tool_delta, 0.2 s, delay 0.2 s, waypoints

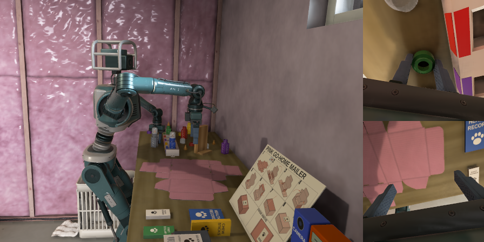R 69 343 1271, 0 100 0, 6 0 -100, 110. L -159 587 2043, 0 100 0, 91 0 -41, 40. Base. Camera 1424, 1 21 98, 100 -4 0

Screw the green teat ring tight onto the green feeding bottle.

R500500500 L500500480500499500489 B500500500
